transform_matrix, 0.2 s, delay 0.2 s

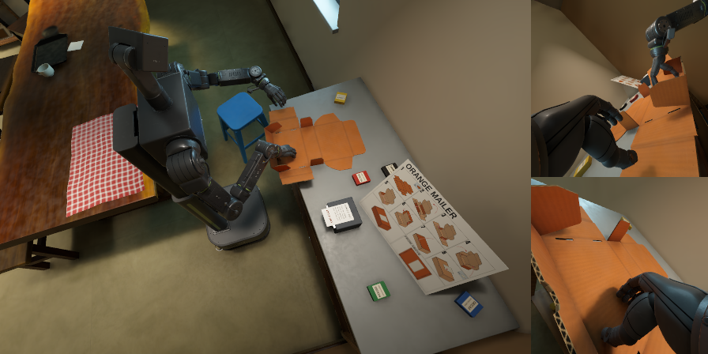R 425 -34 15, 0 0 -100, 97 25 0, 51, tips 13 7 104, 18 71 105, 3 71 105, -10 71 102, -23 73 92. L 480 246 76, 28 -52 -81, -36 72 -59, 50, tips 12 -8 104, 17 -70 105, 4 -71 105, -10 -71 102, -23 -73 92. Base. Camera 305 -661 1119, -1 45 -89, 95 -27 -14
right matrix: -0.253 0.967 -0.004 0.425 0.967 0.253 -0.001 -0.034 0.000 -0.004 -1.000 0.015; gripper: 0.051; thumb: 0.013 0.007 0.104; index: 0.018 0.071 0.105; middle: 0.003 0.071 0.105; ring: -0.010 0.071 0.102; little: -0.023 0.073 0.092
left matrix: -0.891 -0.359 0.276 0.480 -0.453 0.723 -0.521 0.246 -0.012 -0.590 -0.807 0.076; gripper: 0.050; thumb: 0.012 -0.008 0.104; index: 0.017 -0.070 0.105; middle: 0.004 -0.071 0.105; ring: -0.010 -0.071 0.102; little: -0.023 -0.073 0.092
base: 0.000 0.000 0.000

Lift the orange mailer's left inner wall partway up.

right matrix: -0.253 0.967 -0.028 0.424 0.968 0.253 -0.006 -0.035 0.001 -0.029 -1.000 0.007; gripper: 0.057; index: 0.018 0.073 0.105; middle: 0.002 0.079 0.107
left matrix: -0.825 -0.417 0.383 0.431 -0.566 0.603 -0.562 0.278 0.003 -0.680 -0.733 0.050; thumb: 0.013 -0.008 0.104; ring: -0.010 -0.072 0.102
